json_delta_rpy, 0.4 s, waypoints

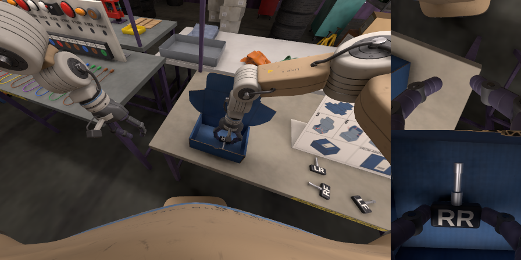R 402 -139 37, 0 0 -100, 34 94 0, 50, tips 0 -34 146, 0 33 146. L 339 208 178, 0 -24 -97, 1 97 -24, 30, tips 0 23 146, 0 -23 147. Base. Head 0 55. Camera 94 0 558, 57 0 -82, 0 -100 0

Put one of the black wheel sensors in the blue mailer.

{"right": {"position": {"x": -0.2, "y": -0.2, "z": -16.1}, "rotation": {"roll": -0.1, "pitch": 0.0, "yaw": 0.0}, "grip": 0.42, "thumb": {"thumb_x": 0.0, "thumb_y": -2.2, "thumb_z": 0.0}, "index": {"index_x": 0.0, "index_y": 2.3, "index_z": 0.1}}, "left": {"position": {"x": -0.2, "y": 1.0, "z": -1.4}, "rotation": {"roll": -0.1, "pitch": 0.1, "yaw": 0.0}, "grip": 0.24, "thumb": {"thumb_x": 0.0, "thumb_y": 0.3, "thumb_z": -0.3}, "index": {"index_x": 0.0, "index_y": -0.4, "index_z": 0.1}}}
